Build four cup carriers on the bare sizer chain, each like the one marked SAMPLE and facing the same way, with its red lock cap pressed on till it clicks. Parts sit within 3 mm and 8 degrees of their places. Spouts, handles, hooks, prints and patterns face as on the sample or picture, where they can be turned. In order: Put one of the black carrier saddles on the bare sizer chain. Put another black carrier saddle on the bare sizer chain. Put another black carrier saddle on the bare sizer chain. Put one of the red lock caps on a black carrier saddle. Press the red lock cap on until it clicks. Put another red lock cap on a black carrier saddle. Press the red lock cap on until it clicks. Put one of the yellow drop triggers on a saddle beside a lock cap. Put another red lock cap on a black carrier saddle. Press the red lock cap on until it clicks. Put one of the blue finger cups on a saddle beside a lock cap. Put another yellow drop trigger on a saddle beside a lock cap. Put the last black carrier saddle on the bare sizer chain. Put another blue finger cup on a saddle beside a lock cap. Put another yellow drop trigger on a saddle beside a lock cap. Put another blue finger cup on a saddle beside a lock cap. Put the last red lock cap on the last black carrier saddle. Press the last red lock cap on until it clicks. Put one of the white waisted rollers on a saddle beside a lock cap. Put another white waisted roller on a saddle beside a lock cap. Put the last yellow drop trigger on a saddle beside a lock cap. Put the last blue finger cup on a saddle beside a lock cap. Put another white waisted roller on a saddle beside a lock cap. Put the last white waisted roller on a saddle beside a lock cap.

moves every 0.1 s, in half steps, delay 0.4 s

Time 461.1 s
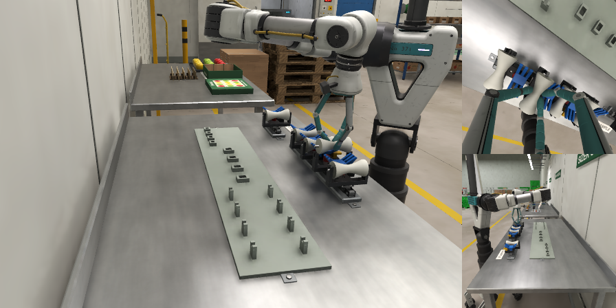C522 R566583483498599515481485597017t500479699i508509697m492509697e494509520

R502520498
hold
hold
hold
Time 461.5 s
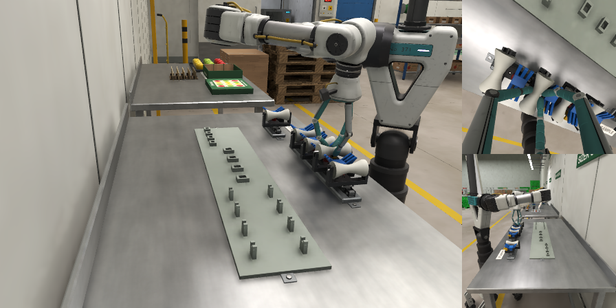C522 R566586483498599515481485597017t500479699i508509697m492509697e494511520

hold
hold
Rt500507498i500496499m500496499
Rt500501499i508500501m493500501
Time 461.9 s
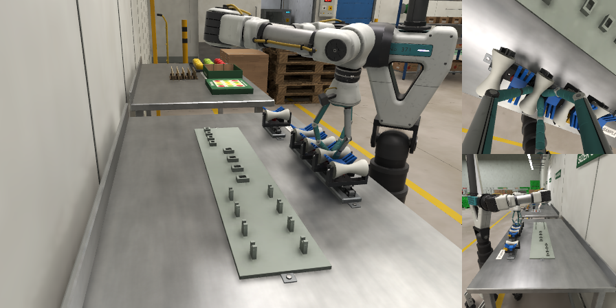C522 R566589483498599515482485597017t500479699i508509697m492509697e493512519

R504494501t500497500i513503502m488503502
R504478501t500497500i513503502m487503502
R504454503t500498501i511503502m489503502
R505418505496500499500i506502501m493502501
R506388509492500499500i501500500m499500500
